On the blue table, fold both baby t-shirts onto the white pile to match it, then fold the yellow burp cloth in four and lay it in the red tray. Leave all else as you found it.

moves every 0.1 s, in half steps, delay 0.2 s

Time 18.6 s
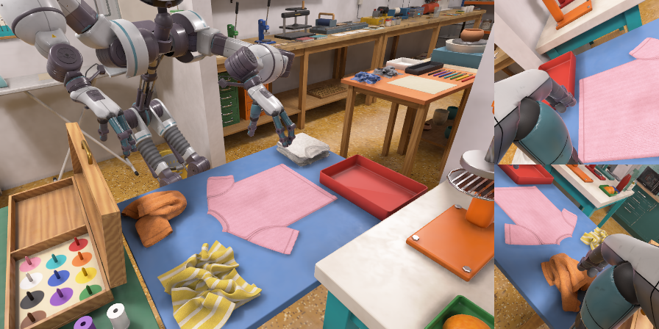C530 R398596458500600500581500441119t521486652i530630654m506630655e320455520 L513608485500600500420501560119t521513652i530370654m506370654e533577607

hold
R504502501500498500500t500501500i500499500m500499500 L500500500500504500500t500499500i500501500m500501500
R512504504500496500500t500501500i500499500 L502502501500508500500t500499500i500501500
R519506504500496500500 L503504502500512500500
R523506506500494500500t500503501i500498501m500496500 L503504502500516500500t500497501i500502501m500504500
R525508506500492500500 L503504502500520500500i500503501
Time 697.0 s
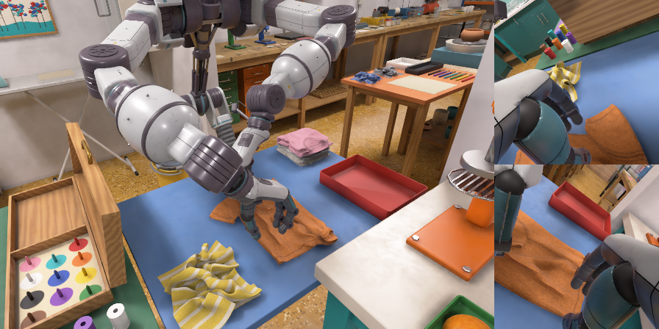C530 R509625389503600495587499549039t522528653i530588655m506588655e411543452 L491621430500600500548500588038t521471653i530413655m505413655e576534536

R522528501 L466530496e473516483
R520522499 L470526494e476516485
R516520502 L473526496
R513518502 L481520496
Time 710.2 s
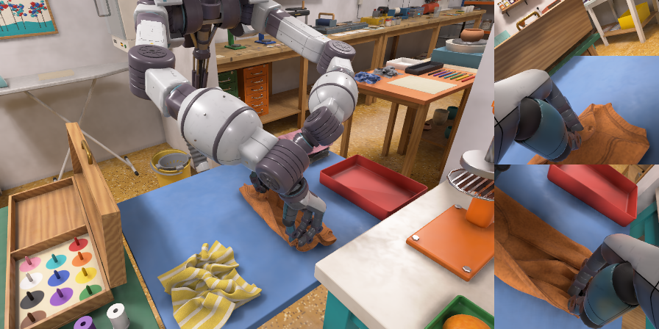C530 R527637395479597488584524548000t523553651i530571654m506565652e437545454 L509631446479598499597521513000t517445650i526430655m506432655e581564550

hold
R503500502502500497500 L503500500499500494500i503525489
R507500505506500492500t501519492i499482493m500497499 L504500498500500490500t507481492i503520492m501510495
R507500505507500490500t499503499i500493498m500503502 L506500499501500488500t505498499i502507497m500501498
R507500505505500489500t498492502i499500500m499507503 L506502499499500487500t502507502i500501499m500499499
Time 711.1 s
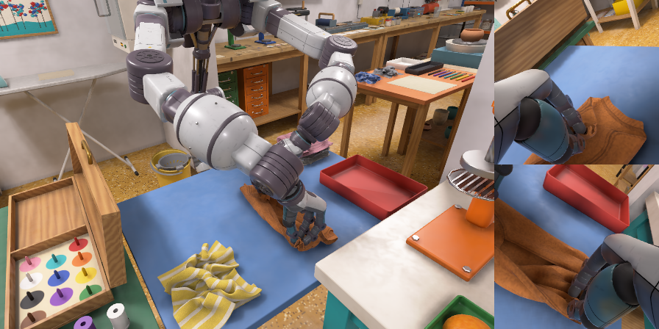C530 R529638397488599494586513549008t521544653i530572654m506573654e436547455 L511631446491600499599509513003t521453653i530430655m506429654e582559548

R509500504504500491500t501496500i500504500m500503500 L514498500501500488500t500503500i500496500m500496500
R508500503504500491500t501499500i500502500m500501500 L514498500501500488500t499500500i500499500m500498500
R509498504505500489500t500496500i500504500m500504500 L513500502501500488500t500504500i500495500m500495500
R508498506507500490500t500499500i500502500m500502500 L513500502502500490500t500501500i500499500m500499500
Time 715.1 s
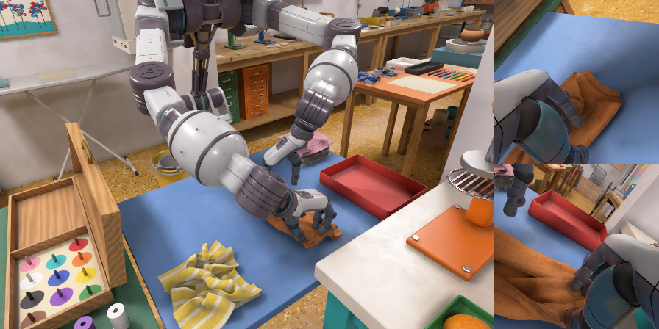C530 R536637401515599509585483549029t521533653i530583654m506583654e435556457 L525629448521598502597479513029t521467653i530417655m506417654e583544544

R487502491
R485504490
R485504490
R486504488
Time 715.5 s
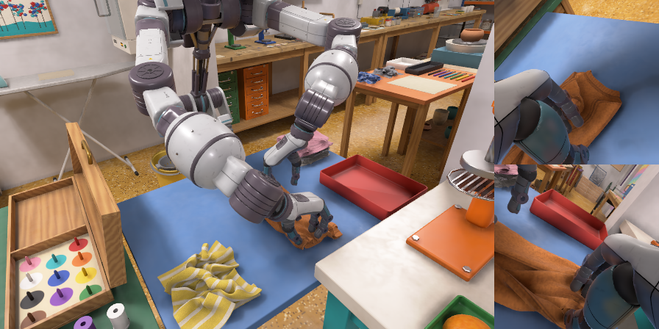C530 R533638398515599509585483549029t521533653i530583654m506583654e435557457 L525629448521598502597479513029t521467653i530417655m506417654e583544544

R488504489
R489504492
R489504492
R490504493
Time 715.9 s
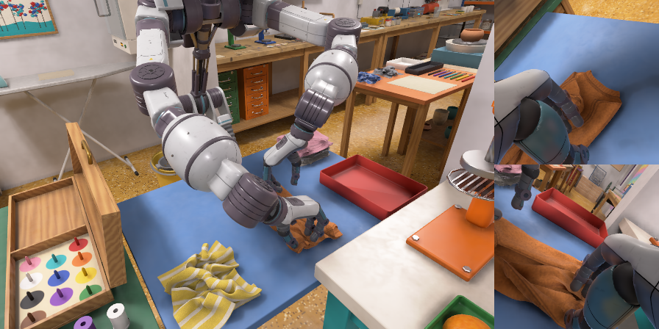C530 R530638396515599509586483549028t521534653i530583654m506583654e436557458 L525629448521598502597479513029t521467653i530417655m506417654e583544544

Rt500497501
hold
hold
R497504498t500496501
R492504494
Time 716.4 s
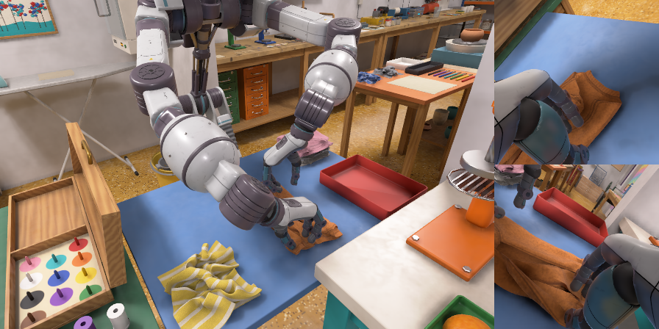C530 R529638395515599509585483549028t521535653i530583654m506583654e436557458 L525629448521598502597479513029t521467653i530417655m506417654e583544544

R488504489t501495501
R486504488
R485506490
R484506488
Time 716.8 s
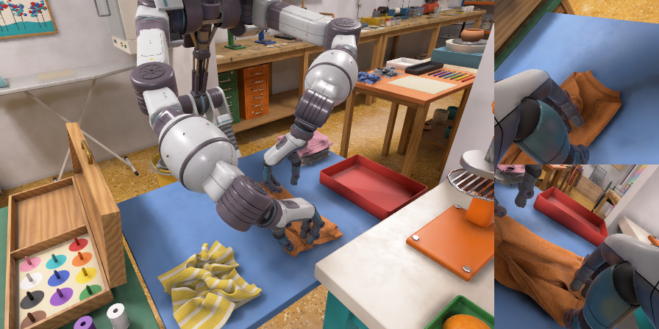C530 R527638394515599509586483549028t522534653i530583654m506583654e436557458 L525629448521598502597479513029t521467653i530417655m506417654e583544544

R484506488t499495500
R485506487
R483506486
R484506488t499495501
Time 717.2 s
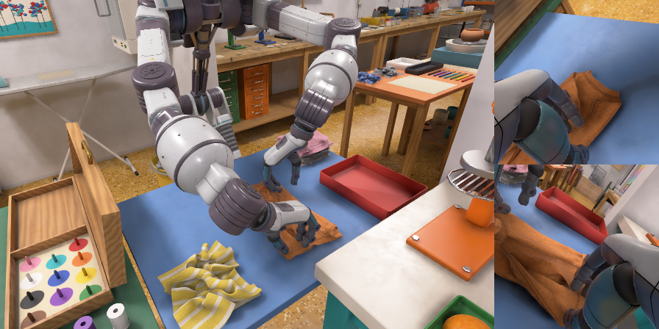C530 R524638391515599509586483549029t522534653i530583654m506583654e437557458 L525629448521598502597479513029t521467653i530417655m506417654e583544544

R484506488t499496501
R482506487t500503500i500497500m500499500
R484508488t500507499i500495499m500497499
R486506488t501508498i500494498
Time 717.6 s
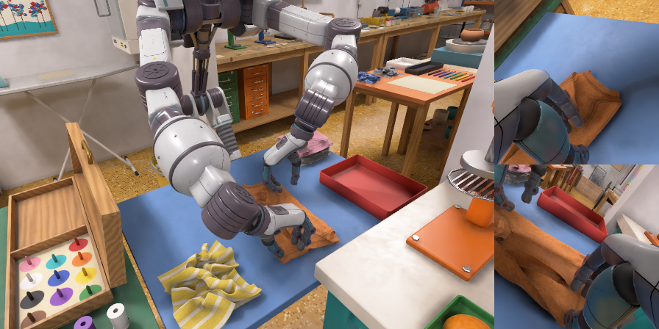C530 R520638389515599509585483549029t522534653i530583654m506583654e439557458 L525629448521598502597479513029t521467653i530417655m506417654e583544544

R491504491t500503499i500496499m500497499
Rt499498500i500499500m500499500
Rt499496502i500502501
Rt499495502m500501501
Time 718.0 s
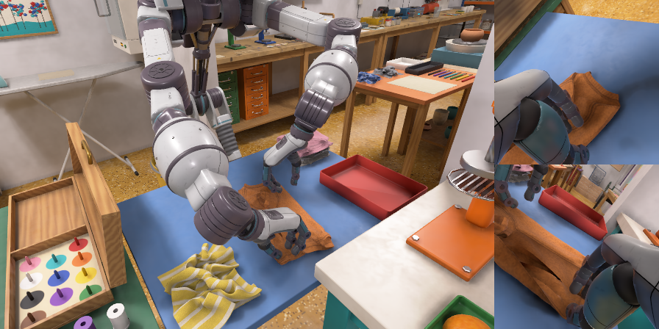C530 R518639387515598509586483549016t523542651i530577653m506580653e443557459 L525630448521598502597479513029t521467653i530417655m506417654e583544544

hold
Rm500500501
R500502500m500499500 Lt500501500
R500494500t499496501i500501501m499500500 L501496498
R497482500t499495501i500502501m500501500 L503490500i500499500m500499500
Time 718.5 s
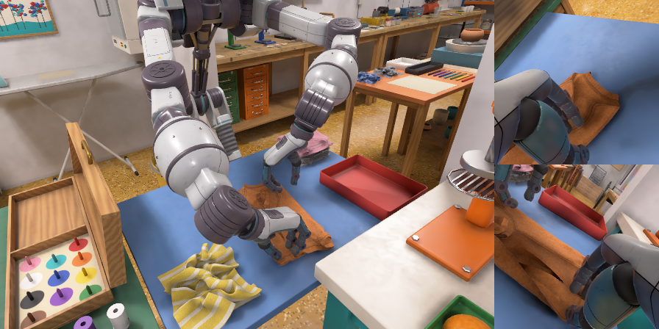C530 R518639387515599509586483549019t522540652i530579654m506581654e444556459 L525629448521598502597479513029t521467653i530417655m506417654e583544544

R497472500t500494500i500504500m500504500 L504486501
R496468502t500497500i500501500m500502500 L506486502
R496472502501506498500t500497500i500503500m500503500 L509488501
R493474503500512500500 L509488501499498504500
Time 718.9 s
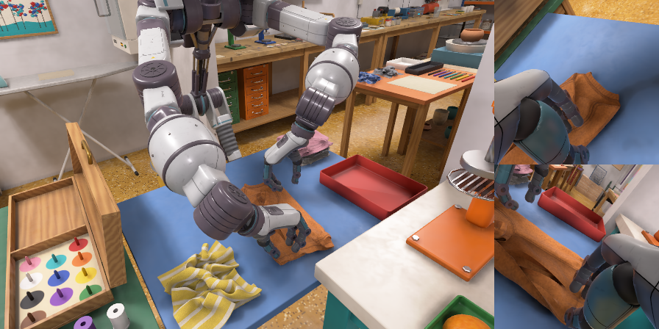C530 R518636387514599509586483549026t521535653i530581655m506581654e437555457 L525628448521598502597479513031t521468653i530416655m506416654e584543545

R489478502499518502500t500498500 L509488501499494509500
R486478502499524502500i500501500m500501500 L510490502498492510500t501501500
R480478503498528499500i500501500e403484492 L510490502498492510500
R478478504498528499500t500499500m500501500e403478495 L510492502496492512500
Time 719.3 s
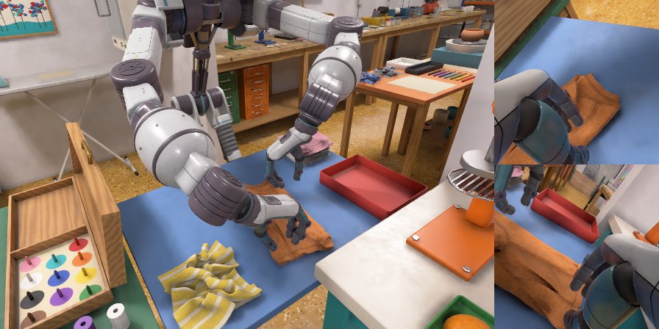C530 R517630387514599507589485542031t521532653i530584655m506584654e423553455 L527625448518598502597482515031t521468653i530416655m506416654e586543547

R473478503497530500500 L510492502496490512500
R470484504499532502500t500499500i500501500m500501500 L508494503497490515500t500501500i500499500m500499500
R469482502497534500500 L509490501497490515500e517508524
R470484504497534500500t500499500m500501500 L510492502497490515500
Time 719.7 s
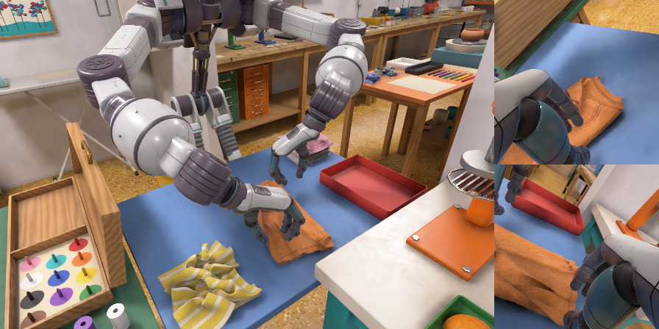C530 R512626387514599502596486523033t521531653i530585655m506585654e404549453 L529623448509600501597491522032t522468653i530416655m506416654e590545552

R471488506499534502500 L509494504495490514500
R474490506499534502500t500499500i500501500 L509496504495490514500
R479490505500534500500 L508494503498492510500
R481492506501534498500t500499500e459462506 L509492501498494506500
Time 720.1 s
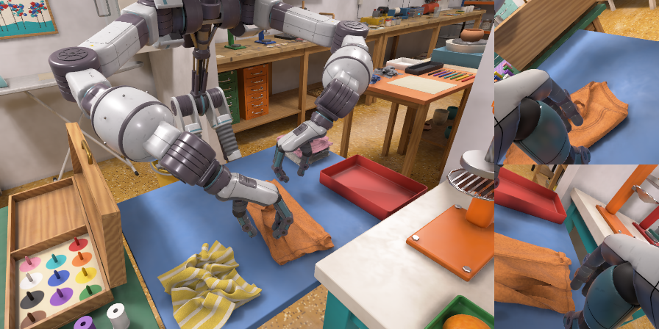C530 R506622387512599497599488498035t521531653i530586655m506586654e388543455 L530621449499600498596502529034t521469653i530415655m506415654e594548557

R481492506504534498500 L506494502498496503500
R482492505504534498500m500501500 L505496503498496503500
R484496506504532498500 L505496503500494503500
R484494506504532498500t500499501i500501500 L506496502500494503500i500499500m500499500
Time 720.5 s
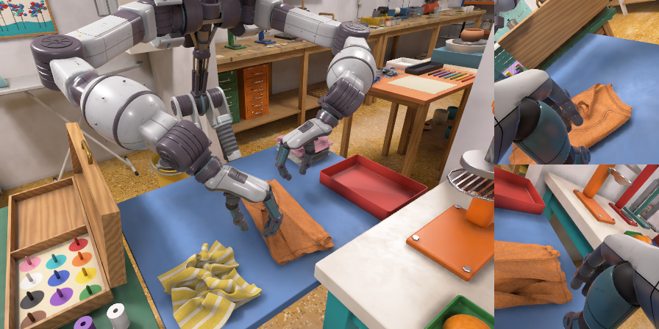C530 R502620388511599495596488476036t521530653i530587655m506586654e379535456 L531620449494600496594507533034t521469653i530415655m506415654e596549561

R485494504506532499500 L506494502498494503500
R485496504504530501500e486474502 L505496503498496503500t500501500
R488496506503528500500t501500500 L503494502499496502500
R491494506503528500500t501499500m500501500 L504496501499496502500
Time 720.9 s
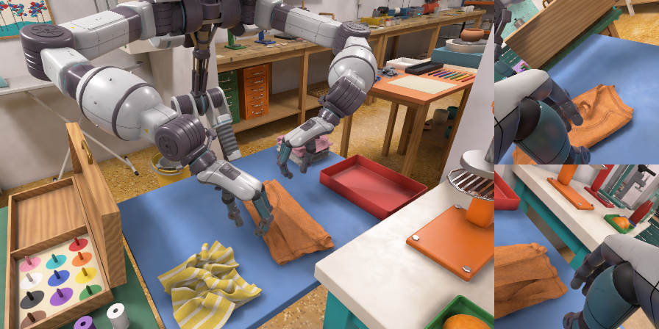C530 R498619389512599495586487451038t521529653i530587655m506587654e374529457 L532619450491600495592510538034t521469653i530414655m506414655e597550563

R490496503503526500500 L504496501499496502500
R490498503503524500500 L503500502500496503500
R492500504501522498500 L502500501499496502500
R493500503501520498500i500501500 L502498501499498502500
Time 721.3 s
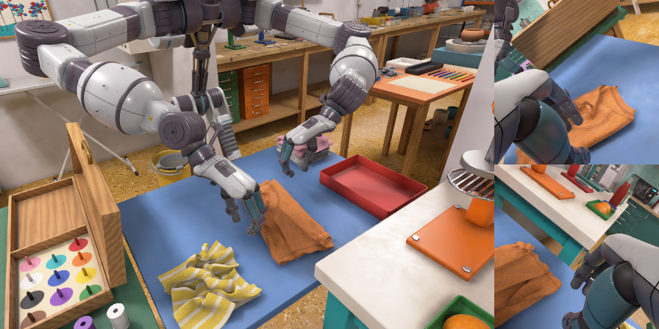C530 R495618391511599495574488434039t521528654i530588655m506588655e371528458 L533618450490599494591511540035t521470653i530414655m506414655e599550565

R495500504503516500500 L502498501499498502500
R496500502502512501500
R498500503500508500500
hold
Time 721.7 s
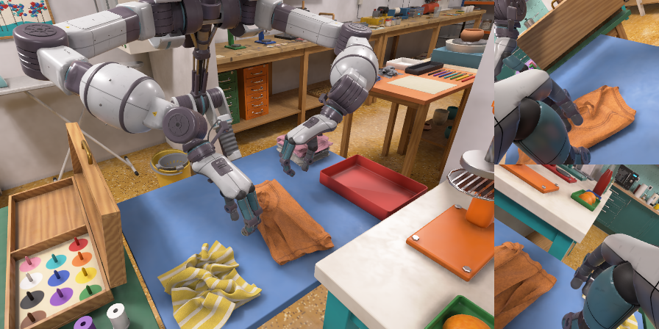C530 R494617391512599495564489424039t522528654i530588655m506588655e369530458 L534617450489599493590513542035t521470653i530414655m506414655e600551566

hold
hold
R512504496500502503500 L500498503
R526506494499506504500i500499500 L503498507m500499500
